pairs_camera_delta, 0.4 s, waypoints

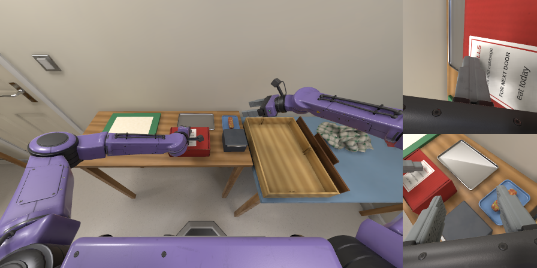R 221 -118 626, -68 -1 73, 56 -65 51, 70. L -68 -15 732, 16 -27 95, -12 95 29, 0. Base. Head 0 52. Camera 666, 0 -62 -78

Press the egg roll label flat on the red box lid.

R: position x=+0 y=+0 z=-1 | L: position x=+0 y=+10 z=-9 rotation rx=+0.1 ry=+0.0 rz=+0.0 | base forward=+0 left=+0 turn_left=+0.0
